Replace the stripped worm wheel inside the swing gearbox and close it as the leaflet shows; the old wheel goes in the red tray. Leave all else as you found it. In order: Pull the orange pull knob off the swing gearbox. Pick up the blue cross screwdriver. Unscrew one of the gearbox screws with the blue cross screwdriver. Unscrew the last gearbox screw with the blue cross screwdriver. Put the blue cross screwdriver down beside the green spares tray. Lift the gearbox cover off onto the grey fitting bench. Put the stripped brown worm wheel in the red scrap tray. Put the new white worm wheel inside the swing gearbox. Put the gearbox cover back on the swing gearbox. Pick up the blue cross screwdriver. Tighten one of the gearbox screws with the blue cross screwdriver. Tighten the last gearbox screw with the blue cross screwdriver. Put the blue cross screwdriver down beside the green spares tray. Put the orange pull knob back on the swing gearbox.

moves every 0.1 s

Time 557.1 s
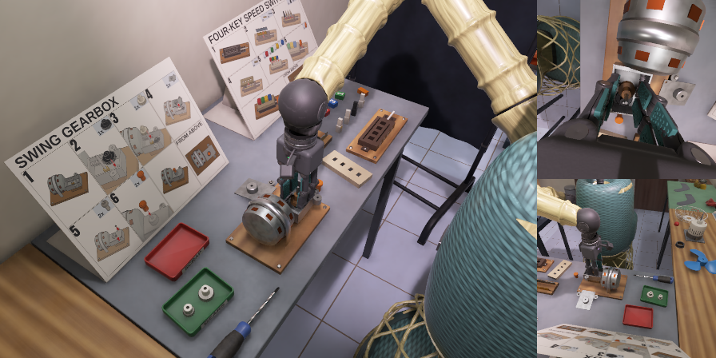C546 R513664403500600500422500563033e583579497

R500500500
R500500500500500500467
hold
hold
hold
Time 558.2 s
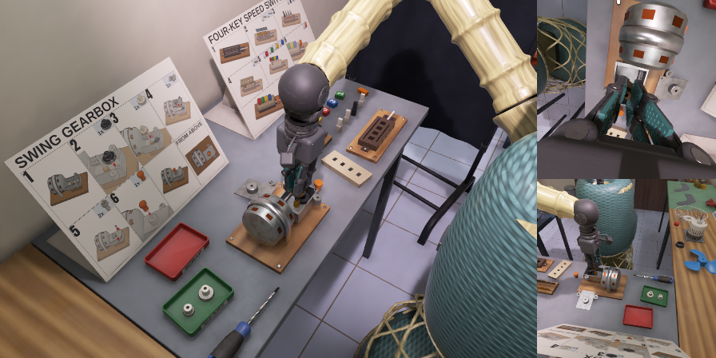C546 R513655403500600500422500563011e586576496

R485466494e498488489
R472469488e485490481
R458481482e471496474
R448493479e462501469
R444503478e459506467
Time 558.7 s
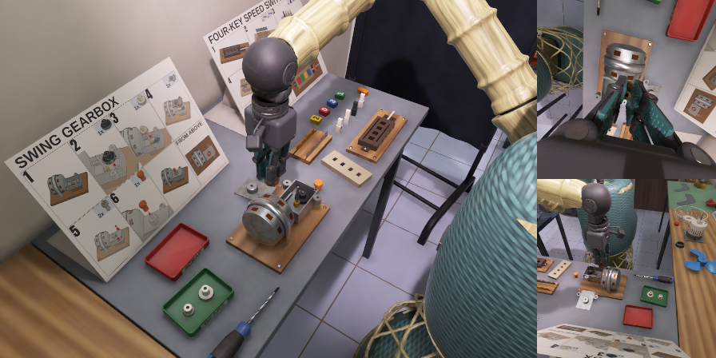C546 R496641396501600500422501563011e575572485

R445509477e459510467
R446514478e460514467
R446518478500500502500e461517467
R448523479e462520467
R451528480e464522468
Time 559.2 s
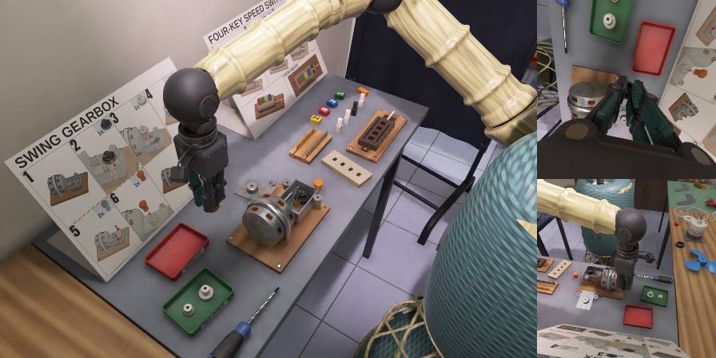C546 R466649384501600500422501563011e553581466

R456535482e467526471
R462541485e471527475
R475539490e480523484
R488531495e489515493
R497517498e495509499
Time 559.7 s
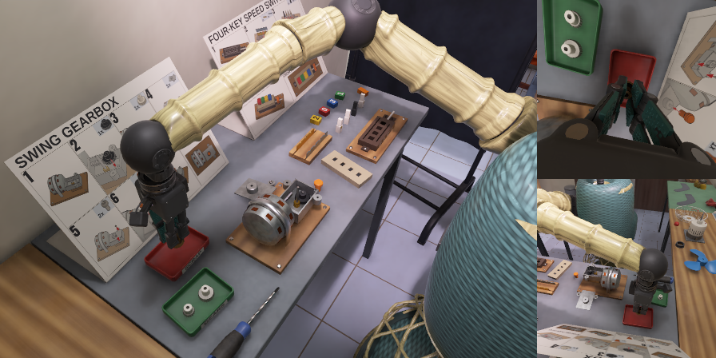C546 R449668377501600500423501563011e539593454

hold
R500501500
R500501500
hold
hold
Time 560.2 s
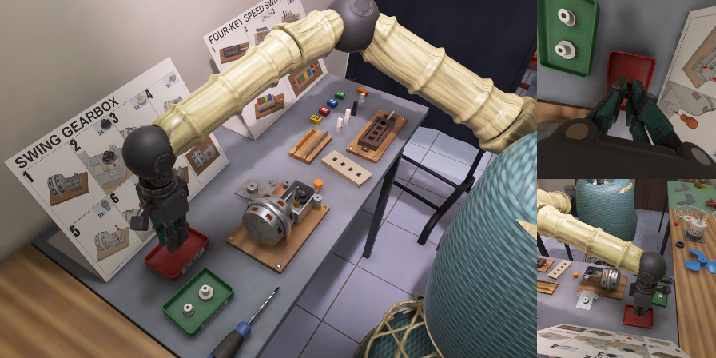C546 R449670377500600500422500563011e539594455

hold
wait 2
R501508500
R501515500
R500518500
R500515500
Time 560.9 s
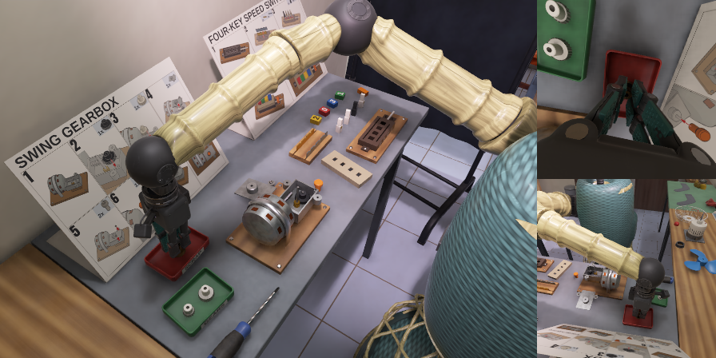C546 R449676377500600500422500563011e538596455

R500508500
R500502500
hold
hold
R500501500501500500519
Re499503501
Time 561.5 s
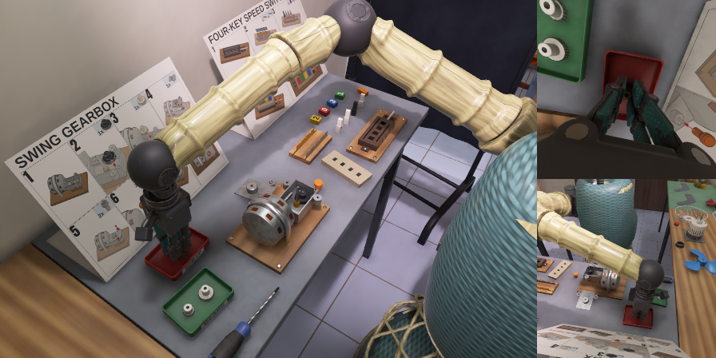C546 R449677377500600500422500563021e538596455

R500501500500500500500
hold
hold
hold
hold
R500491500
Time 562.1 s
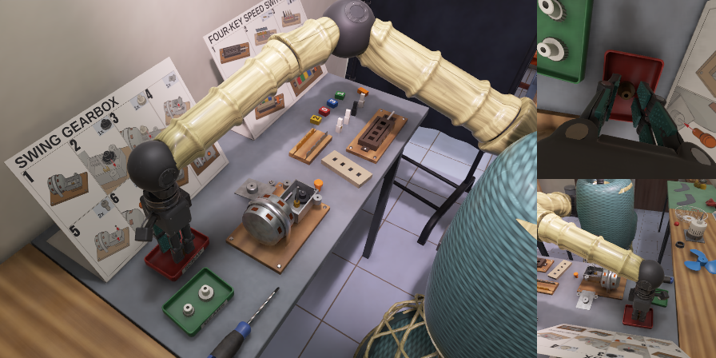C546 R449677377500600500422500563030e537598455

R501481499
R507474492
R514472482e506484494
R522479471e504485491
R528489464500500500503e503486489
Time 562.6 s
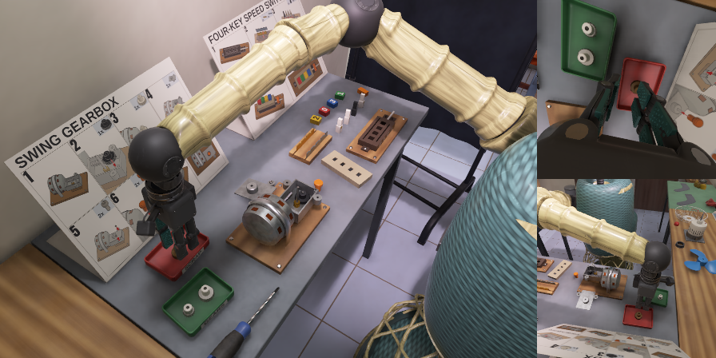C546 R455665370500600500422500563030e540590452

R529502463e500490488
R527512467e497496488
R518518477e496502492
R510519488e495506495
R504512496
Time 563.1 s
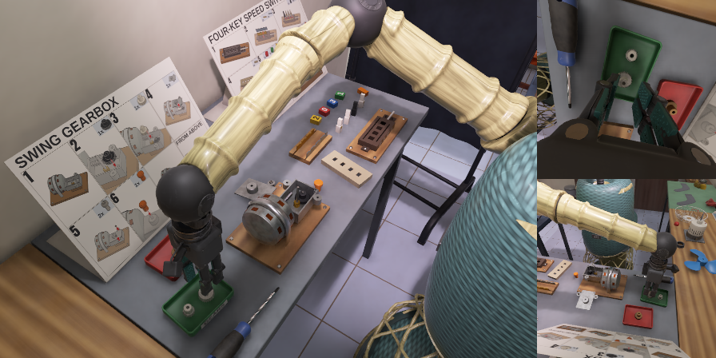C546 R467671355500600500422499563033e539588447

R501504499
hold
hold
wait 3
R499499501
hold
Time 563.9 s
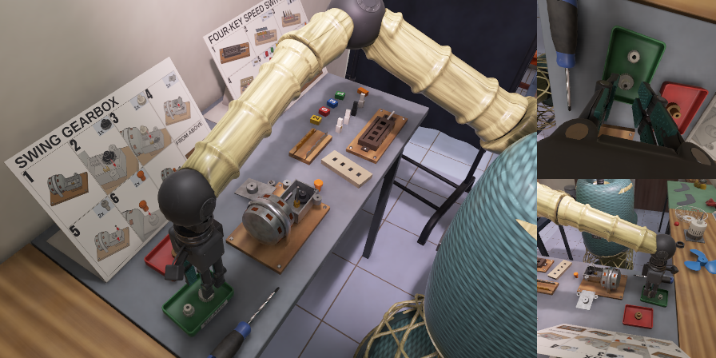C546 R467672355500600500422500563033e539588447

R500500500
hold
hold
R500502496
R500505492
R500510494
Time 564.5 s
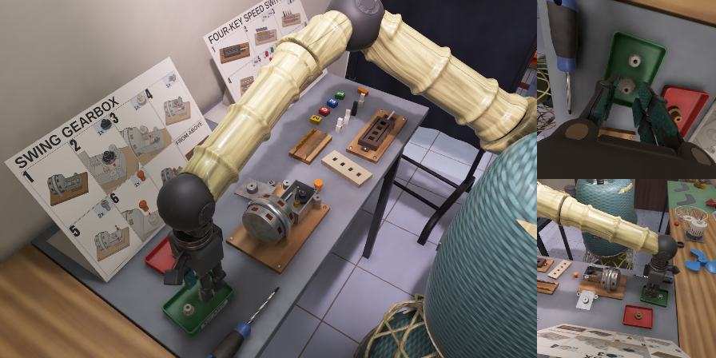C546 R467674353500600500423500563033e538589446

R500513498
R500509500
R500503499
hold
R500499500500500500467
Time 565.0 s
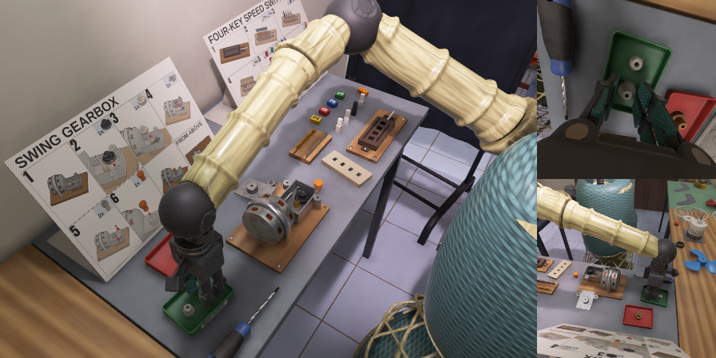C546 R467677353500600500423500563033e537590445

hold
hold
hold
hold
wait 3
R500489500e501498501
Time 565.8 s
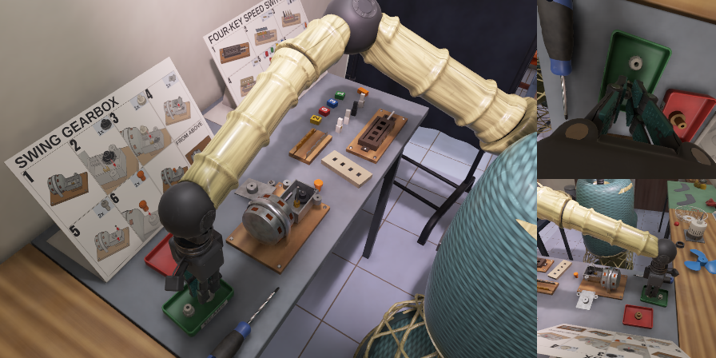C546 R467677353500600500423500563011e537590445

R501476500e505492502
R504463504e510484504
R508457509e515480509
R516456518e520478518
R525459526e526478527
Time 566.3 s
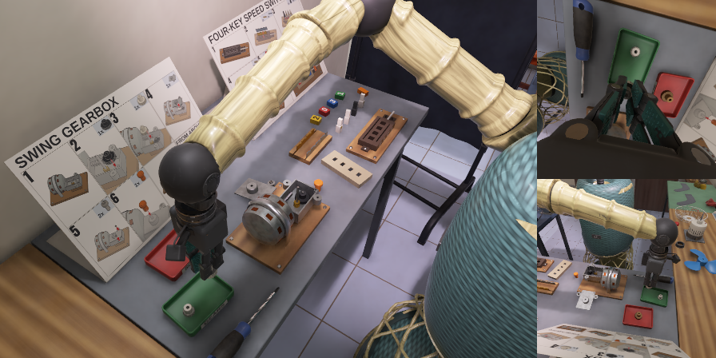C546 R471658357499600500422500563011e544581450

R531465533e530480534
R534473537e532484538
R536480540e534487540
R538486542e536491541
R539490543e538494541
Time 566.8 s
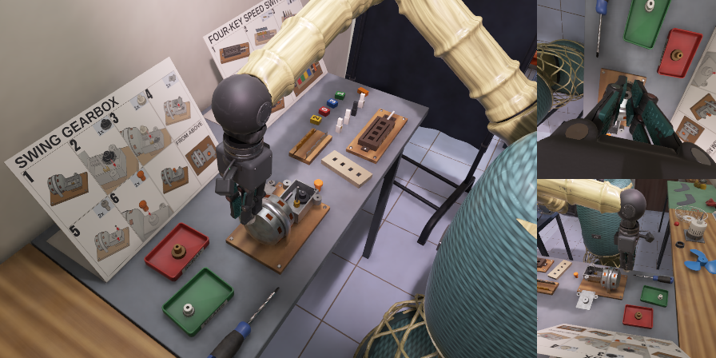C546 R489644377499600500422499563011e563572472

R539494543e539497541
R539500542e539501540
R538506541e538505538
R532514535e531508532
R525520526e521510524
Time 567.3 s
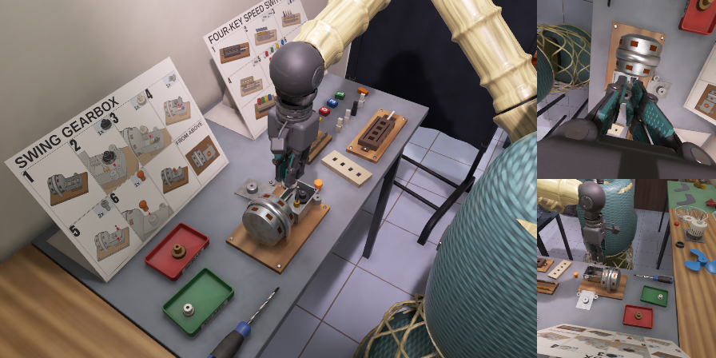C546 R510645400499600500422499563011e584573493

R513519514
R504512505
R500505500
R500502499
hold
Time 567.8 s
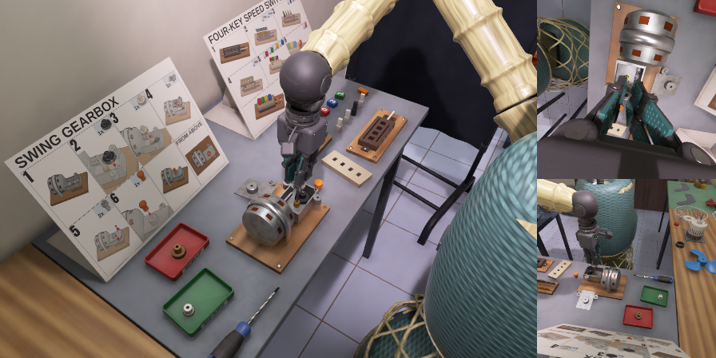C546 R513651403500600500422500563011e586575497

hold
R500505500
R500509500
R500507500
hold
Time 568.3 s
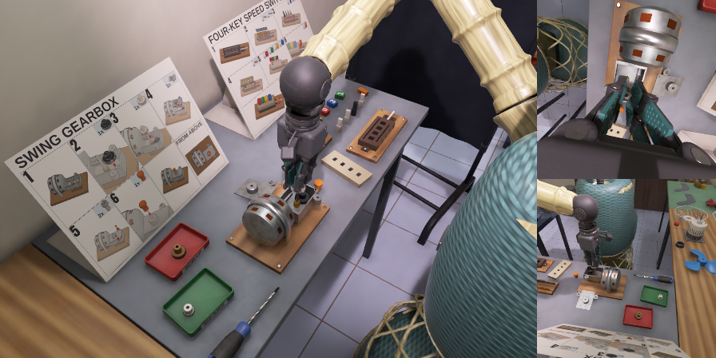C546 R513653403500600500422500563011e586576497

hold
hold
R500508500
R500516499e494508502
R500518500
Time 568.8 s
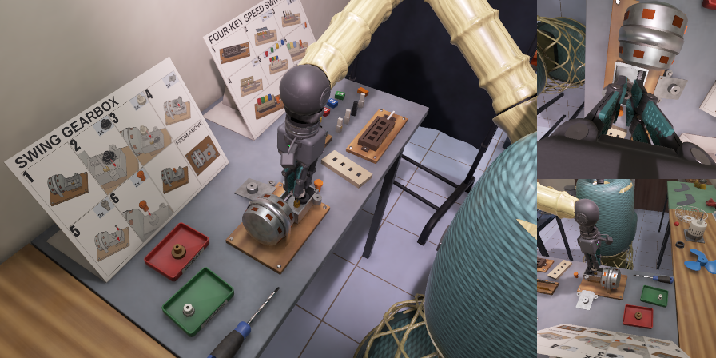C546 R513658403500600500423500563011e585578497

R500517500
R501512500
R500509500
R500507500
R500506500
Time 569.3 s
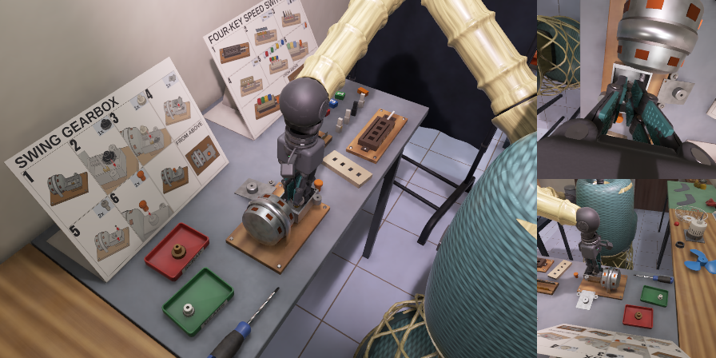C546 R513664403500600500422500563011e583580497

hold
hold
hold
R500500500500500500519
hold
hold
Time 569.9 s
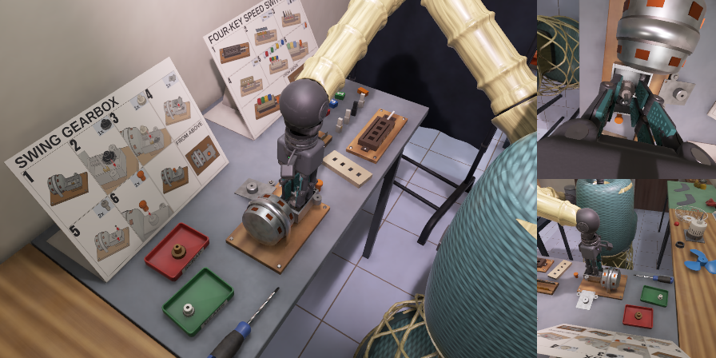C546 R513664403500600500422500563031e583580498

hold
R500500499
hold
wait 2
R500491500e502500501
R500482500e504496500
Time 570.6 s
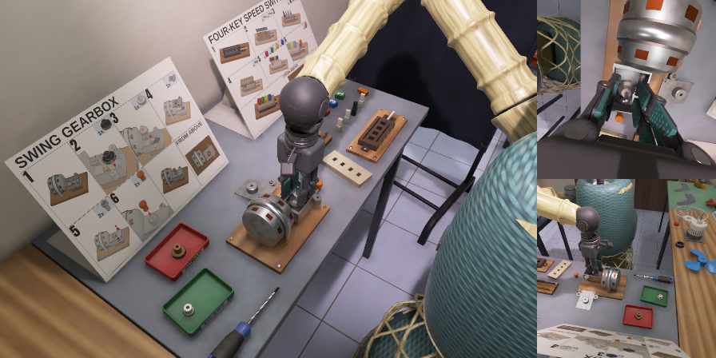C546 R513662403500600500422500563030e583580498

R500477500e506492499
R499476500500502499500e507490497
R493474505501511499500e507486493
R487473510502522498506e506482490
R482479513502530497500e503482487
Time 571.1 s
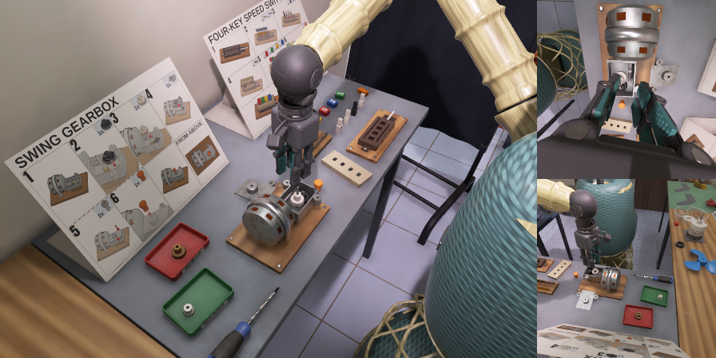C546 R509648406502600501439500580035e587573495

R478489516502535497510e500484486
R478497517502538497500e498487486
R478501517502538497503e496489487
R478506517501538497500e494493489
R478512517501538497500e493496491
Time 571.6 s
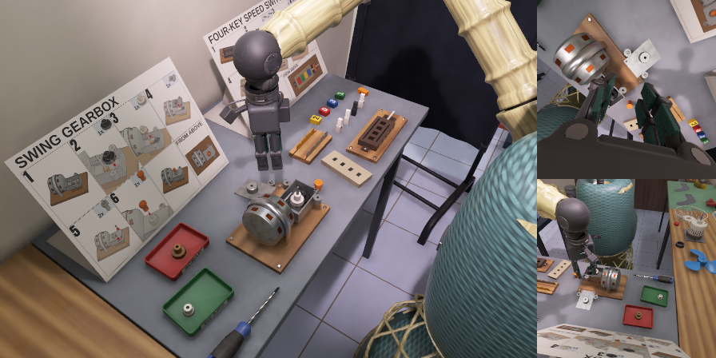C546 R497648416510600499508500600043e585567488

R478520517500538497500e491501493
R479527515499536497500e489504495
R482538514499531498500e487509498
R486545511500524499500e486513501
R493541506500514499500e487514502
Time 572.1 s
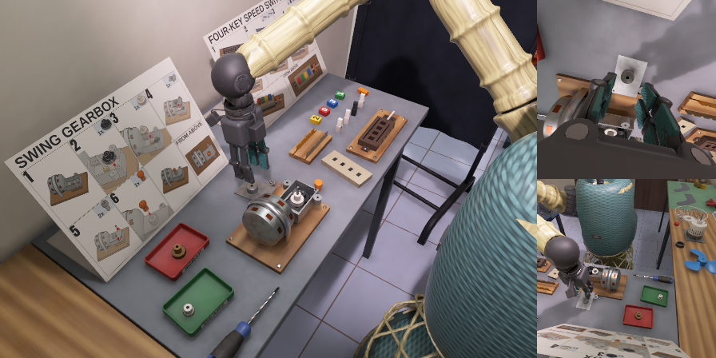C546 R487667423512599491561499579043e578571486

R497529502500505500500
R500515500500501501500
hold
hold
hold
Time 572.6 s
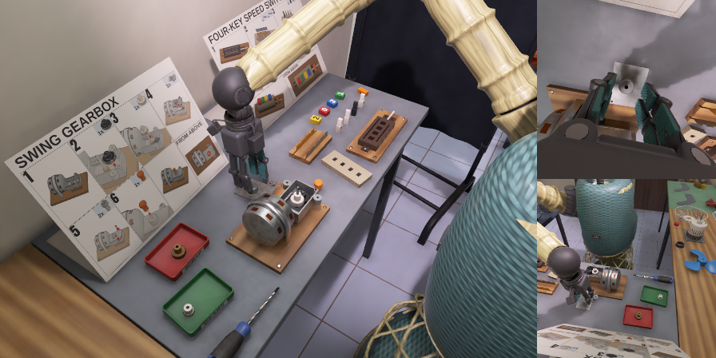C546 R487673423512599491563500578043e576573486

R500506499
R500512499
R500514499500499500500
R500512499
R500507499
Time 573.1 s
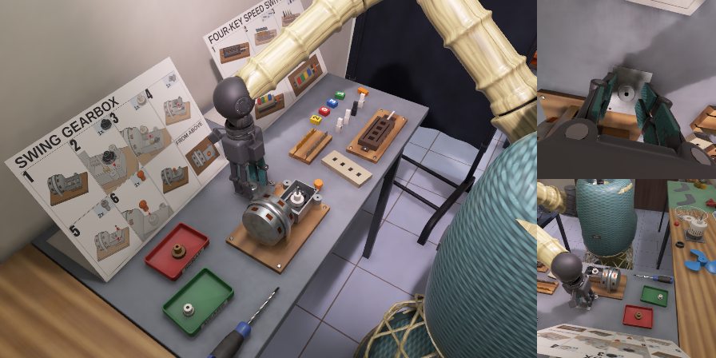C546 R487679423512599491562500578043e574575486

Re499504503
hold
R500500500500500500485
hold
hold
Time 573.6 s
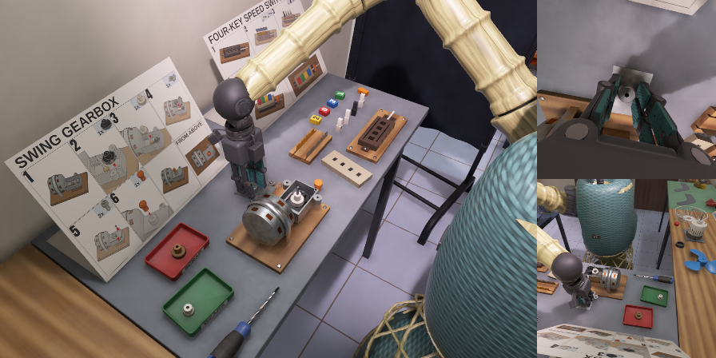C546 R486679423512599491562500578028e574576487

hold
R500500500500500500496
hold
R500500500500500500490
R500500500500500500490
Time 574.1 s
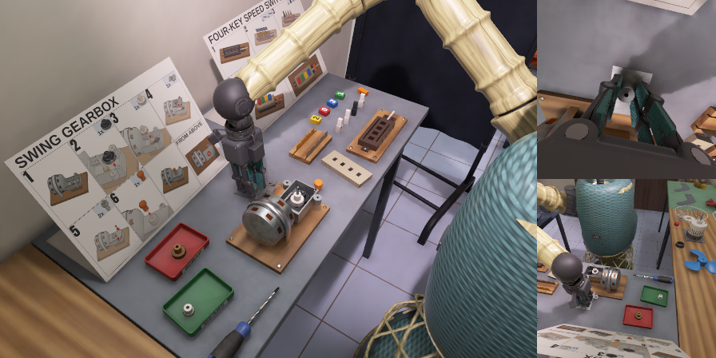C546 R486679423512599491562500578025e574576487

R500500500500500500490
hold
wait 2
R500492499
R500483499
R501469499500498500500
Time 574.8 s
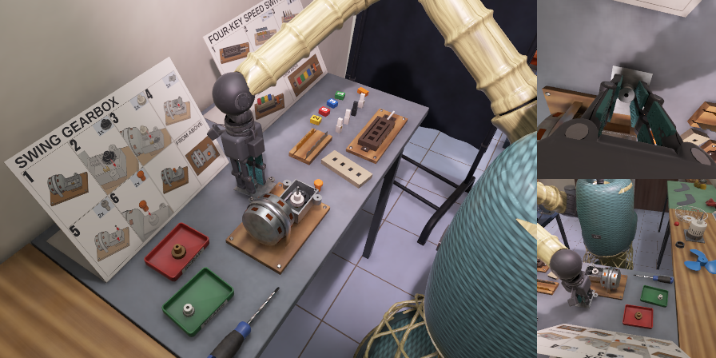C546 R487674423512599491562500579025e575574486

R503458498500495500500e513486498
R507450495501489501500e515485499
R511448492501482501500e515485498
R516453487501473501500e514488499
R520463484501466502500e512493502
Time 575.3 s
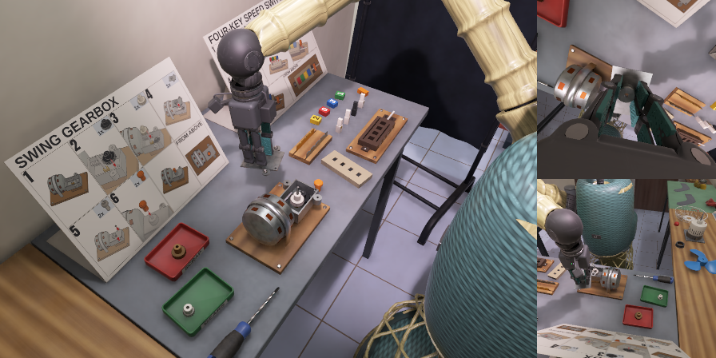C546 R493648418511599497531500595025e583566486

R522475483500462503500e510497506
R522485483500461503500e508502509
R522494483500462503500e505507511
R522500483499462503500e504511513
R523506483498462503500e502514514
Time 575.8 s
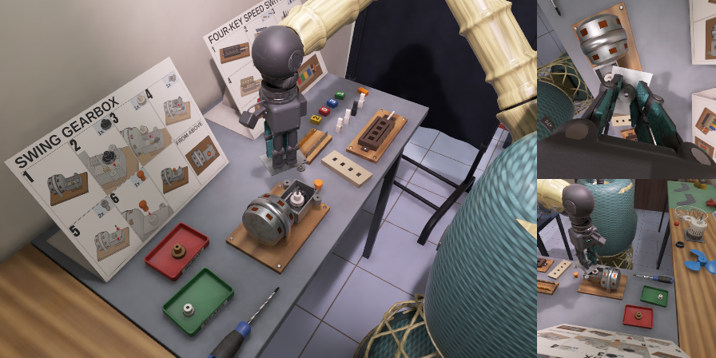C546 R505643409504600502458499591025e588568491

R522511483497463502500e499517515
R519518485497468502500e496519514
R515523488498474501500e494519512
R508519493499485500500e495514507
R502511498e497507503
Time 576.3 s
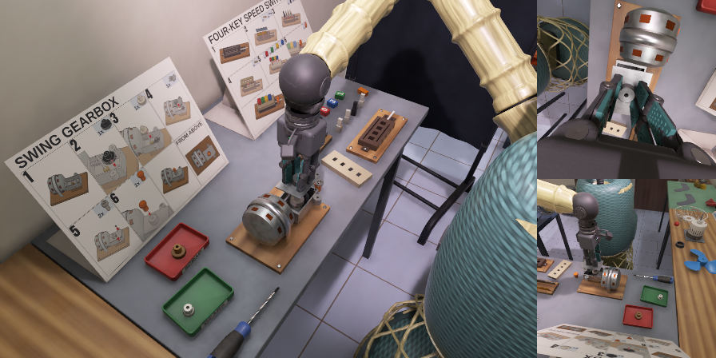C546 R513652403500600500422500563025e586577497

R500504499
R500501500
hold
R500500500
hold
R500505499
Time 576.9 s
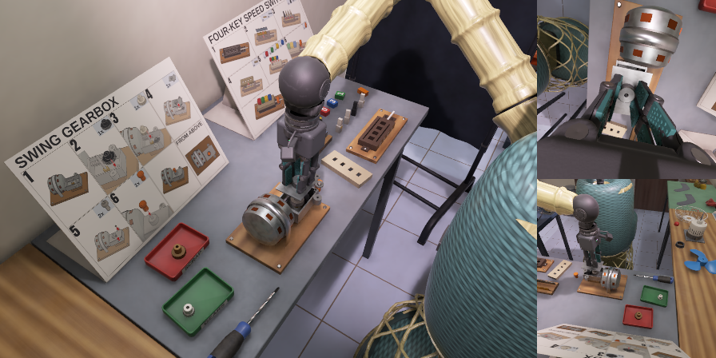C546 R513653403500600500422500563025e585577497

R500509500
R500507500
hold
R500500499500500501500
hold
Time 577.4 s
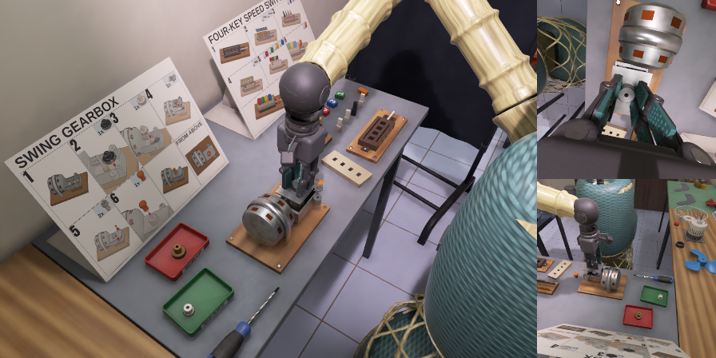C546 R513656403500600500422500563025e585578497

hold
R500508500
R500515500e495508503
R500512500
R500506500
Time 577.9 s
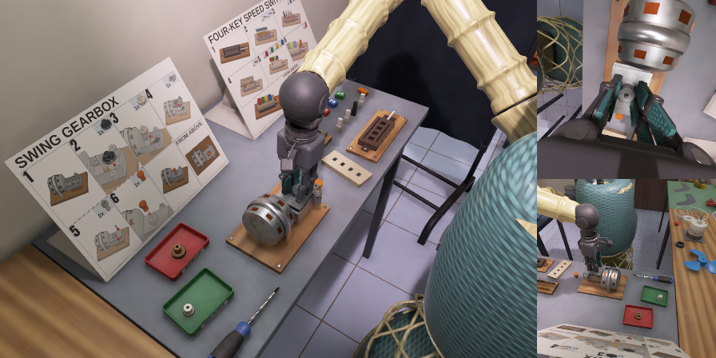C546 R513660403500600500422500563025e583580498

R500503500
R500503500
hold
hold
R500500500
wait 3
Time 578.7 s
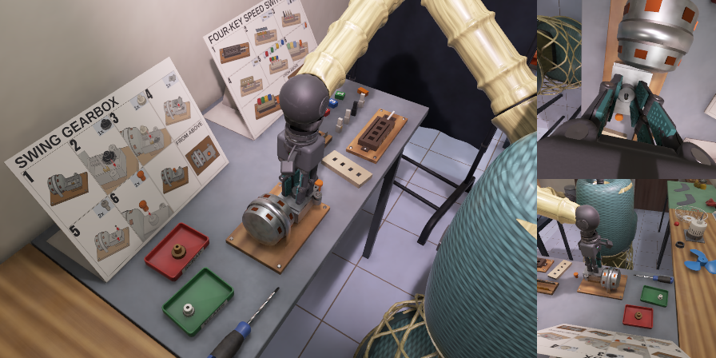C546 R513662403500600500422500563025e583580498

R500500499500501500500
R500503499
R500505500
R500503500
hold
hold
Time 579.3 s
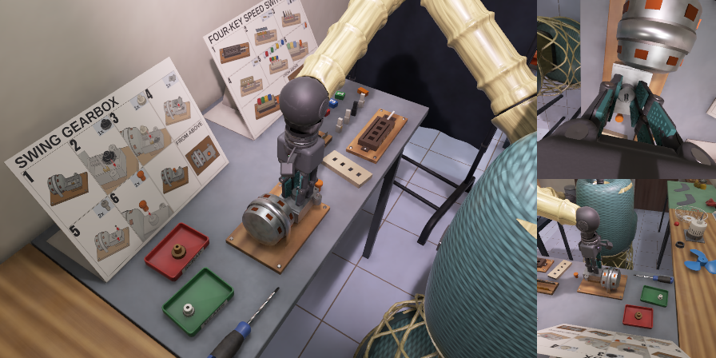C546 R513663403500600500423500564025e583580498

R500501499500500500513
hold
hold
hold
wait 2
R500492500
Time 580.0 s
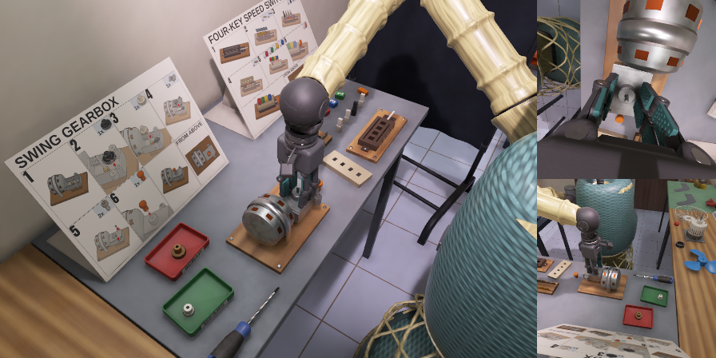C546 R513663403500600500423500564038e583580498

R500484500
R500479500e506494499
R499478498e504494498
R495474488e497489490
R489470475500499500505e487485479
